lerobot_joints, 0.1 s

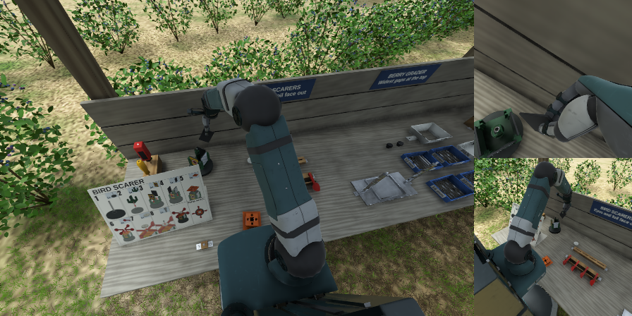R joints -16 40 84 32 24, 664 201 237, -23 19 -95, 97 -6 -25, 0, tips 15 32 125, 21 46 121, 7 47 119. Torso joints 709. Base. Camera 13 160 852, 59 -11 -80, -17 -98 0
{"j1.pos": -15.9, "j2.pos": 40.0, "j3.pos": 83.8, "j4.pos": 32.0, "j5.pos": 23.8, "grip.pos": 0, "thumb_x.pos": 15.0, "thumb_y.pos": 32.4, "thumb_z.pos": 125.1, "index_x.pos": 20.5, "index_y.pos": 46.2, "index_z.pos": 120.6, "middle_x.pos": 6.8, "middle_y.pos": 46.9, "middle_z.pos": 118.7, "t1.pos": 708.7, "forward.pos": 0.0, "left.pos": 0.0, "turn_left.pos": 0.0}

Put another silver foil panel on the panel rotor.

{"j1.pos": -20.2, "j2.pos": 41.3, "j3.pos": 81.5, "j4.pos": 29.1, "j5.pos": 11.3, "grip.pos": 0, "thumb_x.pos": 15.4, "thumb_y.pos": 44.4, "thumb_z.pos": 121.8, "index_x.pos": 20.4, "index_y.pos": 41.3, "index_z.pos": 118.2, "middle_x.pos": 5.1, "middle_y.pos": 41.7, "middle_z.pos": 115.6, "t1.pos": 708.7, "forward.pos": 0.0, "left.pos": 0.0, "turn_left.pos": 0.0}
